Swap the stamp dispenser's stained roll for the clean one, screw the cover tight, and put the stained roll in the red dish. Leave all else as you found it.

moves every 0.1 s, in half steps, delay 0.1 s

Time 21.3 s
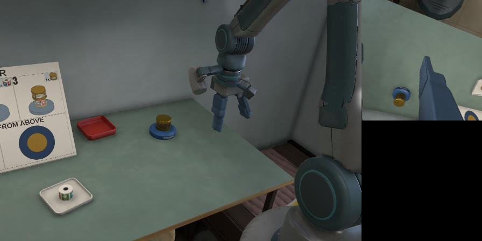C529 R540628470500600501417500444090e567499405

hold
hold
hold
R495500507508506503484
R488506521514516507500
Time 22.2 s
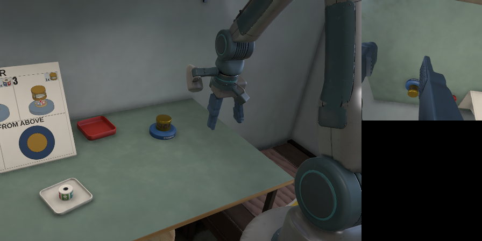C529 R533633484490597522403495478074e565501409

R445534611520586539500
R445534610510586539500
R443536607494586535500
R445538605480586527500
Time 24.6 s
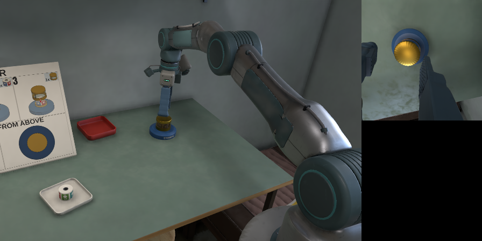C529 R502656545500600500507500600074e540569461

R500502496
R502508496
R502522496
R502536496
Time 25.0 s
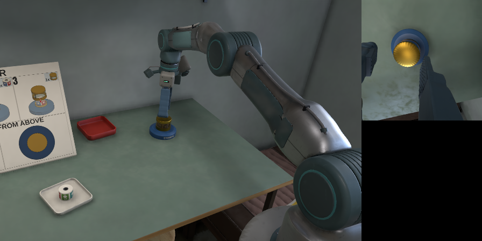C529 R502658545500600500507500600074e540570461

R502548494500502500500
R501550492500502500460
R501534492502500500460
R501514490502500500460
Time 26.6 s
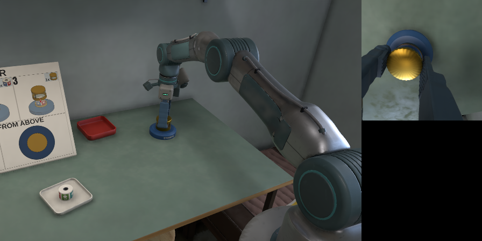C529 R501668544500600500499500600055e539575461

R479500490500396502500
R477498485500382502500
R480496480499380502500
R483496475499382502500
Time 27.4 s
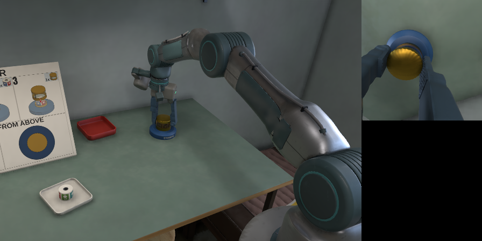C529 R495668537500600501400500501055e536567458

R511496473498382500500
R516496476498380499500
R520496477497380501500
R523496483497380500500
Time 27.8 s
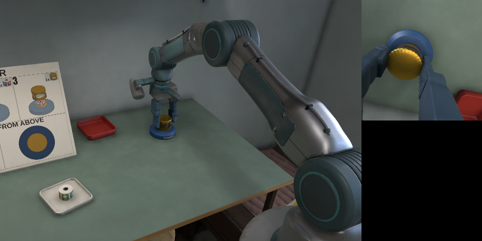C529 R498668532499600501440501420055e537560456

R526496488497382500500
R528496494497382499500
R528496498498382498500
R526496504498382498500
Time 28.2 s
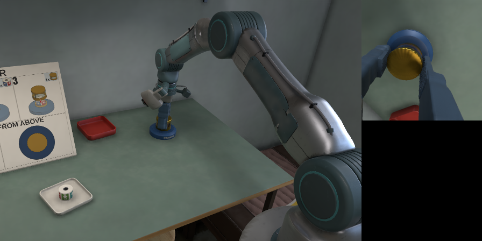C529 R503668531499600501520501402055e540556456

R525496509498382498500
R522496514499382497500
R519496518500382497500
R512496522500382497500
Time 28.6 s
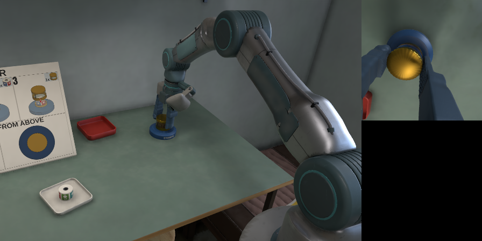C529 R507668534498600500586501449055e543557457

R509496523501386497500
R504496518503408497500
R501496512504436498511
R500496506502466498500
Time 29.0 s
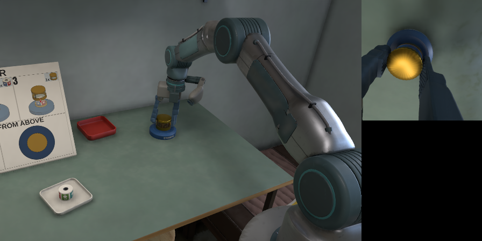C529 R508668538499600500599501512055e543561459

hold
hold
hold
R503496494502512500500
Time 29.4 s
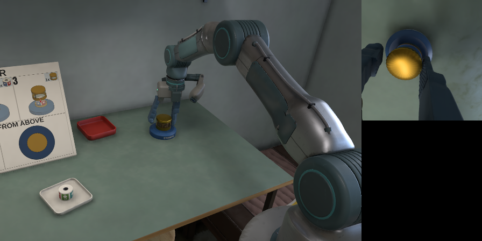C529 R508668539500600500598500518066e543562459

R506496489502528500500
R505496481500564500500
R501498472500598500500
R491496468500616500500
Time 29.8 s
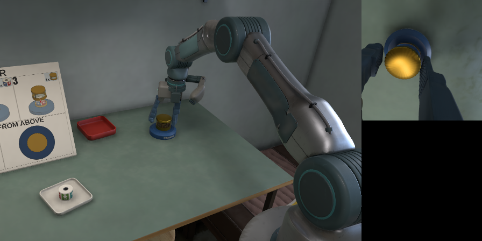C529 R509668536500600500599500487066e543558458

R486496466500618498500
R480496472499620498500
R476498478500620500500
R472498484500618500500
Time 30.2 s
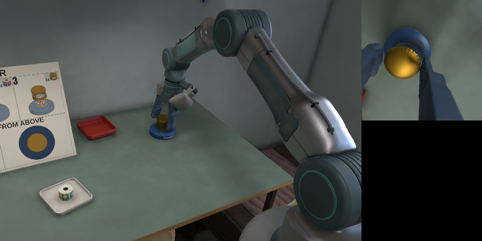C529 R505667531500600500547500412066e541555456

R469498490500618500500
R470496497501620498500
R470498502502620500500
R471496510502618500500
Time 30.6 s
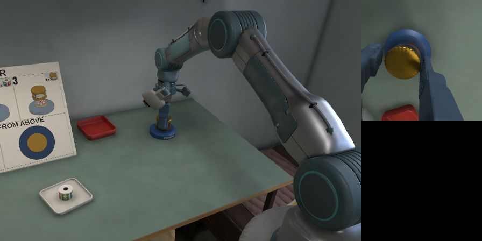C529 R500667530500600500476500403066e538558455

R474498516500618500500
R480498522500620500500
R485498525503620500500
R491496528503620499500
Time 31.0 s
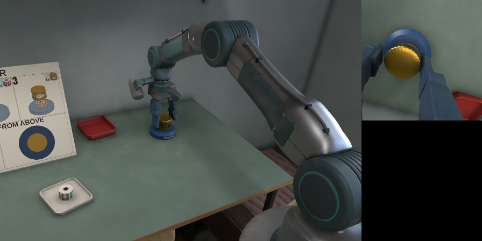C529 R494667535500600500407500463066e535565457

R497498529502618501500
R503498529502618500500
R509498526502614500500
R511498518502592500500
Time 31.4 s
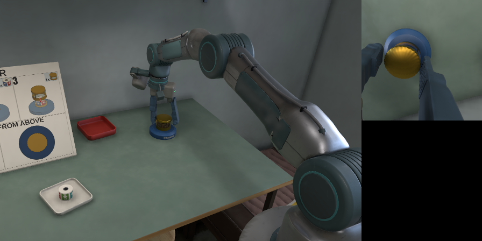C529 R495667541500600500410500544066e536574460

R510496511502562499496
R508496502500530500500
R508496494500510500460
R506498492500502500460
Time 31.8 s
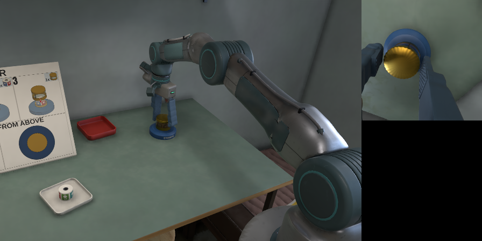C529 R497667542500600499427500568056e537575460

R500498497503500500460
R500500497500498500490
R500500497500498500490
R500500497500500500490
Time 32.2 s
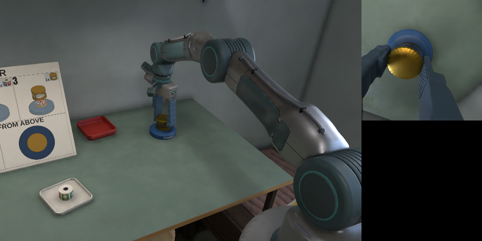C529 R497667542500600500426500568055e537575460

hold
hold
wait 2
R496498493501478501500
R492498488501454501500
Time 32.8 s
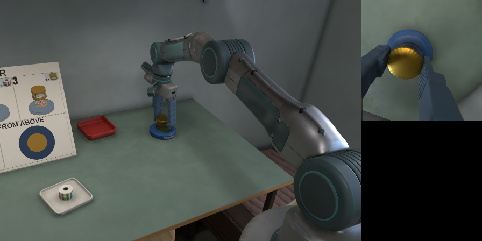C529 R497667542500600500426500567055e537574460

R490498482500422500500
R491498475501400502500
R495498471501386502500
R500498469498384500500
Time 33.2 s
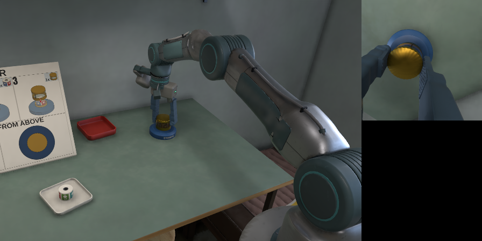C529 R495667538500600501401500516055e536568458

R507498470498384502500
R511498471498384502500
R516498474497384501500
R521498478496384499500
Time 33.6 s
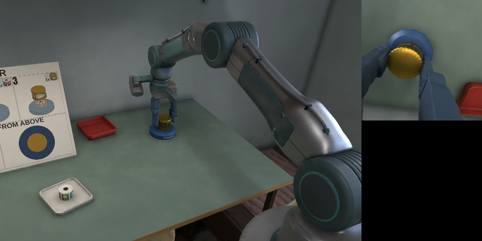C529 R497667533500600502428501430055e537560456

R524498484496384499500
R527498490497384499500
R528498495497384499500
R528498499498384498500
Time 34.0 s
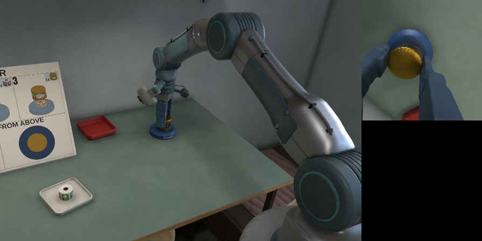C529 R501667531499600501492501400055e539556455

R526498505498384498500
R524498510498384500500
R521498517498384499500
R518498519500386497500
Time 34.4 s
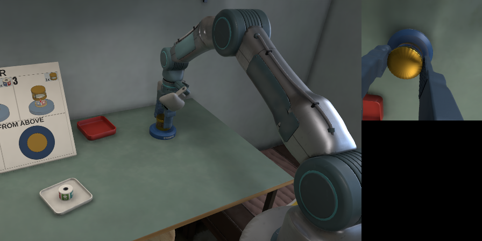C529 R507667533498600500575501434055e542556457

R513498524500386497500
R507498524501388497500
R502500520501408497500
R500500514502436498511
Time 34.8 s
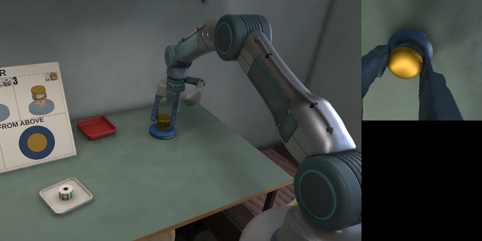C529 R508667537499600499600501497055e543561459

R500500508502468498500
R500500502502488498500
hold
R499494496502502500500
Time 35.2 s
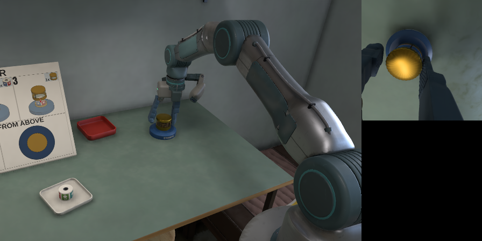C529 R508667539500600500598500519066e543562459

R503494494500514500500
R506494489500530500500
R505496481500564498500
R499496472500598498500
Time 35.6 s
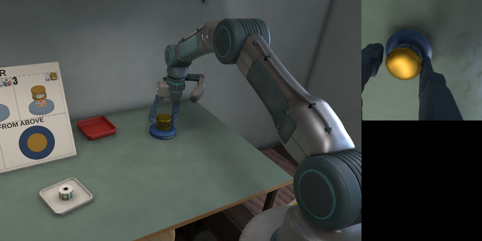C529 R509667538500600500600500504066e543560459

R491496468500616500500
R486496468502618500500
R481496474502618499500
R476496478500620500500
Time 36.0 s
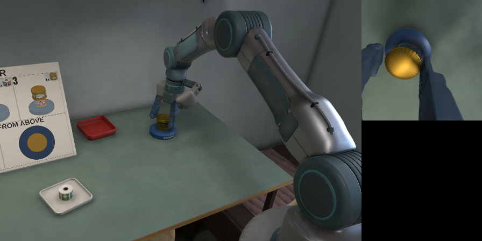C529 R507667532500600501573500431066e541555456

R472498484500620500500
R470498488500618500500
R468498497500618500500
R470498504500620500500
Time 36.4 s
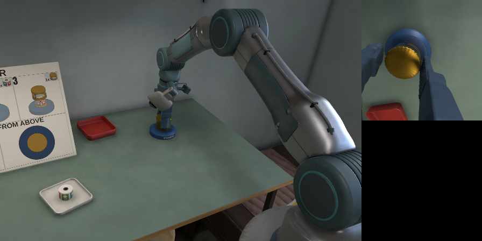C529 R501667530500600500497500400066e538556455

R471498510500620500500
R476496515502618499500
R479498520502618499500
R484498524503620500500
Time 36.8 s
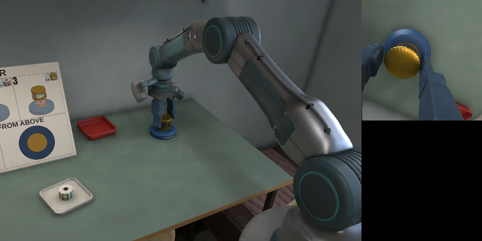C529 R496667532500600500424500436066e536563456

R491498528502620501500
R497496529502620501500
R505496529502618500500
R509498528502614500500
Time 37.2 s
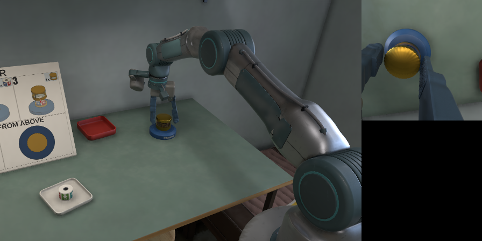C529 R494667539500600500403500525066e536571459

R511498520502590500500
R510498511500562500496
R507498500500532500500
R508498494502512499460
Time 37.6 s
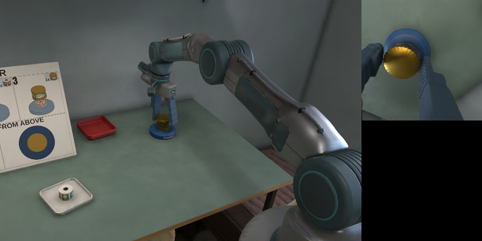C529 R496667543500600500425500566062e537576461

R506496492501500499460
R500496497501498501460
R500496497500498500490
R500496497500496500490
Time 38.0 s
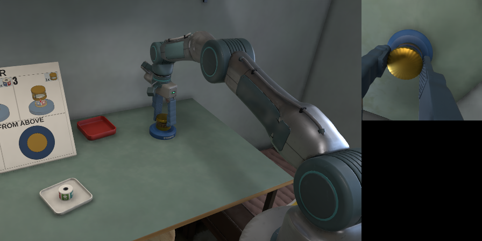C529 R497667542500600500427500568055e537574460

R497498494500478500490
R493498490500456500500
R490498482500424500500
R490498475500398500500
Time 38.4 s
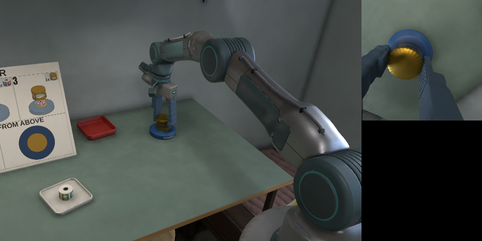C529 R496667541500600500415500552055e536572459

R495498471498384501500
R500498469499382502500
R506498470498382502500
R511498471498382502500
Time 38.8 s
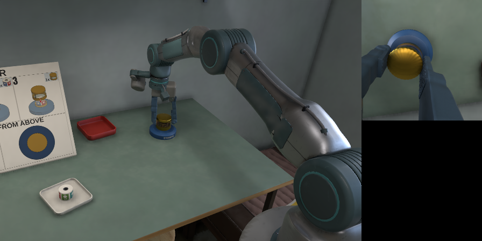C529 R495667535500600501406500465055e536564457

R516498476497382501500
R520498480497382501500
R524498484497384500500
R526498488497384499500
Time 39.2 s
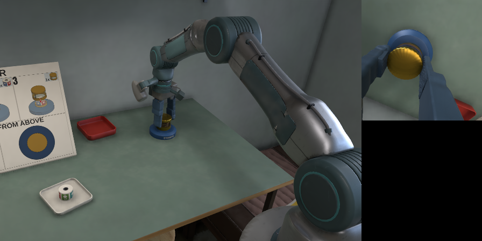C529 R499667531500600501462501408055e538558455

R528498495497384499500
R528498499498382498500
R526498505498384498500
R524498510499384498500
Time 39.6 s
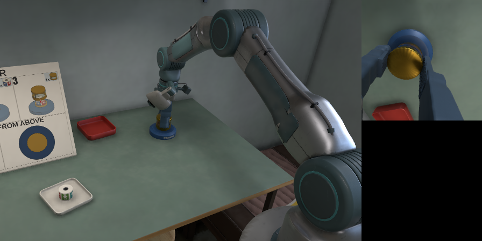C529 R504667531499600501533501405055e541555456

R522498515499384497500
R518498519500384497500
R511496522500384497500
R507494524501388497500
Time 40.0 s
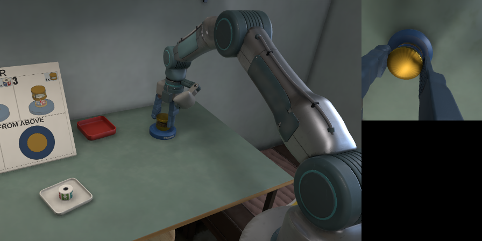C529 R508667535499600500595501469055e543558458

R502492520501408497500
R499494512502436500500
R500492506502466500500
hold
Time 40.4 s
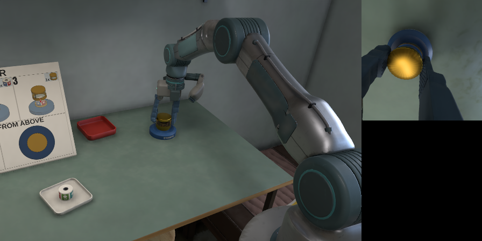C529 R508666538500600500599500516055e543561459

hold
R501498496
hold
hold
hold
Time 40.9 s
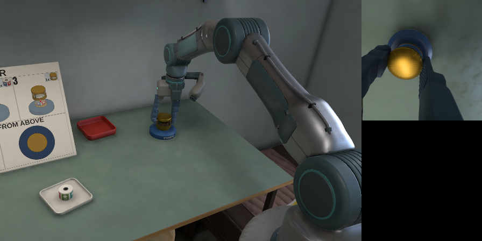C529 R508666539500600500598500518055e543561459

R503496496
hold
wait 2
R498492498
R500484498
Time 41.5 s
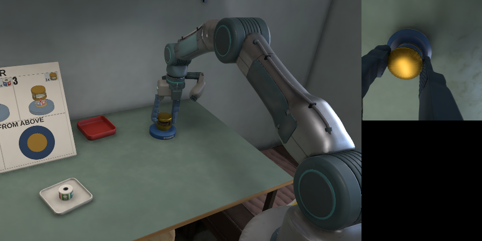C529 R508665539500600500598500518055e543561459

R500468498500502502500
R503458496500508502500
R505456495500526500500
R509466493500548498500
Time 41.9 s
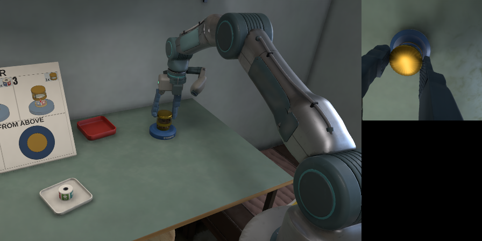C529 R509658538500600500600500506056e544556458

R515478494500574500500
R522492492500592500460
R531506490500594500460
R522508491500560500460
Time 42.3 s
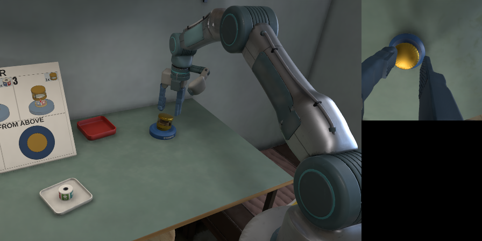C529 R514658537500600500586500448021e546553457

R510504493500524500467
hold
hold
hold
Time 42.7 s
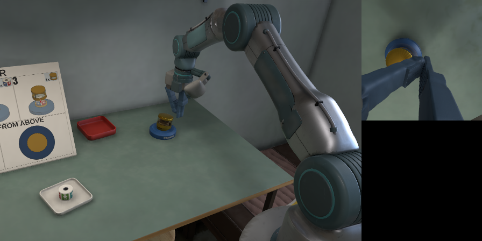C529 R514658537500600500583500445000e547552457

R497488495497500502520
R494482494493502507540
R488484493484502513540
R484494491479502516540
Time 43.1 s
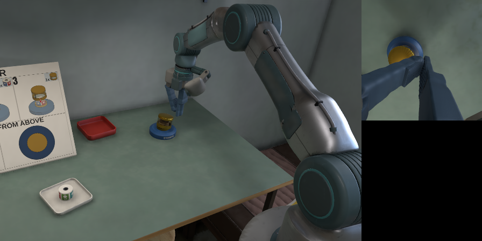C529 R513656536495600495583501444019e548553458

R484504491480502513540
R487506492483500511534
R493504493
hold
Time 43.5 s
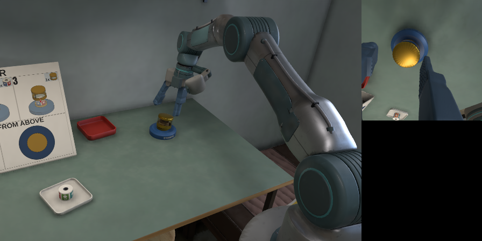C529 R510657536488598484583501444074e549561461

hold
hold
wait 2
R498498497
hold
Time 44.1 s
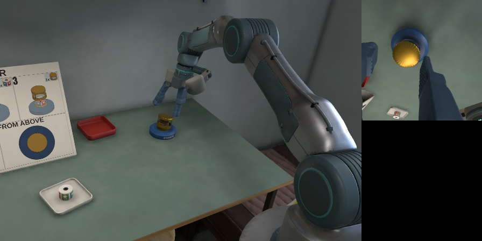C529 R510657536488598484583501444074e549561461

hold
hold
R499500496
R499506496
R498518494
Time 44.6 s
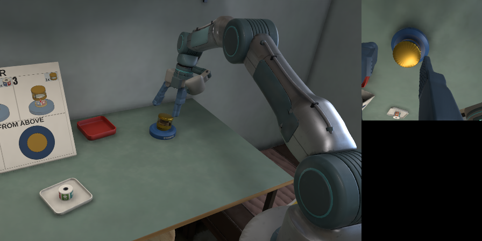C529 R510658535488598484583501444074e549562462

R496528493498500501500
R493538490
R493538490500502500460
R493526493500500500460
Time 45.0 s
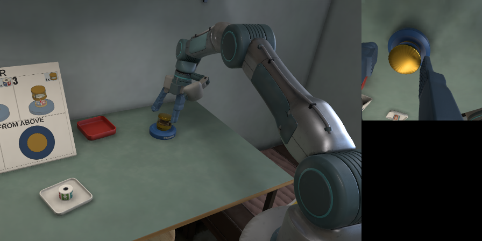C529 R509666534487598483582501443074e548566463

R494508499500500500460
R497498499500500500460
R499498498500500500490
R501498497501500502490
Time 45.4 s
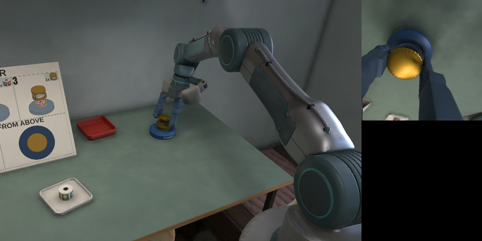C529 R508667535487598482582500443055e547568463

R501498497501500502490
hold
hold
hold
hold
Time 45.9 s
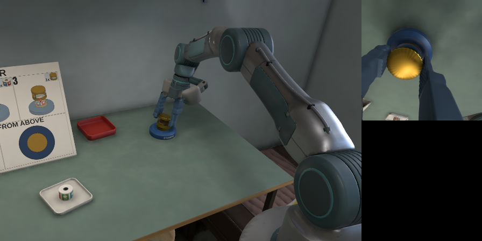C529 R508667535487598483583501444055e547567463

R501492497
R501486497
R501468497502500499500
R499454496
R502444496501504497500
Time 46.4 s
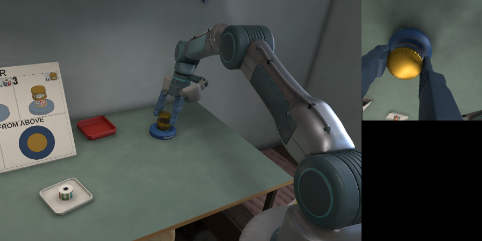C529 R508661535487598483582501443055e548564462

R508450494499512496500
R525474495503532491500
R541504492506552485500
R559534491510572481500
